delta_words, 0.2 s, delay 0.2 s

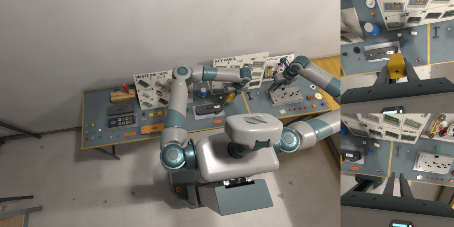R 670 1002 582, 0 100 0, 99 0 16, 17. L 394 1045 545, 0 100 1, 99 0 16, 42. Base. Camera 1265, -1 92 38, 100 1 0

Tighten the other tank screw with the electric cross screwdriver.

R right 0 L down 8 tipaway 0 close 10 B500500500
